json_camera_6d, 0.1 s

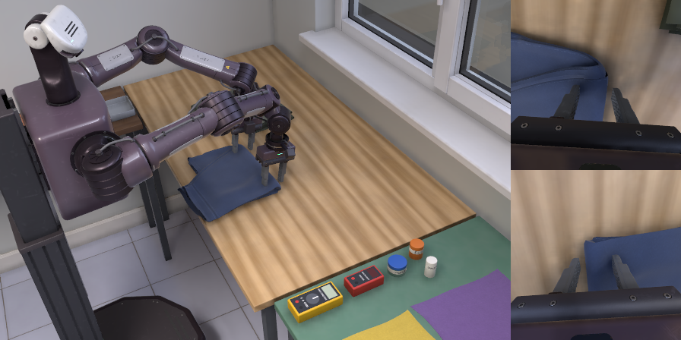R 54 30 1770, -7 84 54, -88 21 -44, 47. L -43 -75 1919, -7 83 55, 87 -21 44, 47. Base. Camera 1136, -8 -79 -61
{"right": {"position": [0.054, 0.030, 1.770], "rotation": [0.478, 0.504, -0.719, -0.875, 0.206, -0.438], "gripper": 0.047}, "left": {"position": [-0.043, -0.075, 1.919], "rotation": [-0.480, -0.510, 0.714, 0.874, -0.211, 0.438], "gripper": 0.047}, "base": [0.000, 0.000, 0.000]}

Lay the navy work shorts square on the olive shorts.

{"right": {"position": [0.053, 0.032, 1.772], "rotation": [0.478, 0.504, -0.719, -0.875, 0.206, -0.438], "gripper": 0.047}, "left": {"position": [-0.043, -0.073, 1.920], "rotation": [-0.480, -0.510, 0.714, 0.874, -0.210, 0.438], "gripper": 0.047}, "base": [0.000, 0.000, 0.000]}
